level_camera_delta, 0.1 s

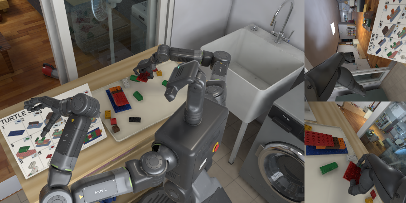R -6 1106 1273, 0 100 0, -93 0 36, 31, tips 16 16 108, 16 78 109, 7 45 62, -10 43 56, -22 42 51. L -371 788 657, -71 62 -33, 52 15 -84, 96, tips 15 12 123, 21 -106 124, 4 -106 125, -13 -107 122, -28 -104 102. Base. Camera 1201, 3 72 70, 100 -4 0

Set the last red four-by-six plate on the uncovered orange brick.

R435501473500464500484t501512498i502488497m500499501r500500500l501499501 L500500500500500500500 B500500500
